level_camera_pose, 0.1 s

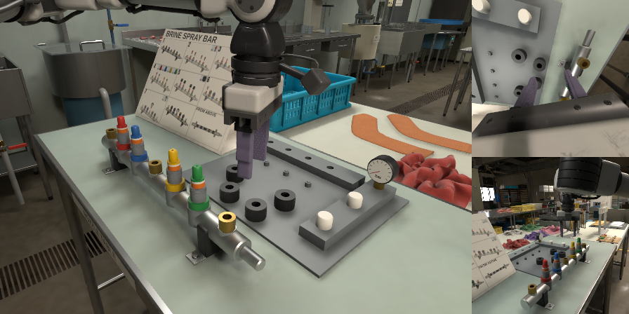R 27 218 424, -1 100 0, -39 -1 -92, 54. Base. Camera 351, 0 45 89, 100 -1 0
R507554356499600500461499408054 B500500500

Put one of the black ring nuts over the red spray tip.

R515562363499600500465499406054
